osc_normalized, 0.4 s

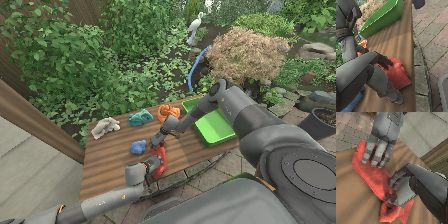R 471 -81 20, 0 0 -100, -17 99 0, 22, tips 17 27 123, 25 65 125, 6 66 125, -14 66 121. L 338 -23 24, -2 4 -100, -57 82 4, 90, tips 16 6 124, 28 -100 125, 6 -100 125, -17 -100 121. Base. Camera 124 -26 746, 64 -23 -73, -33 -94 0

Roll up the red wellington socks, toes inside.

[0.000, 0.000, 0.000, 0.000, 0.000, 0.000, 0.54, -0.001, 0.002, 0.007, 0.000, 0.000, 0.000, 0.000, 0.000, 0.000, 0.000, 0.000, 0.000, -0.004, 0.007, -0.002, 0.000, 0.000, 0.000, -0.73, 0.005, -0.047, 0.012, 0.002, 0.015, 0.006, 0.000, 0.010, -0.001, -0.002, 0.029, 0.000, 0.000, 0.000, 0.000]
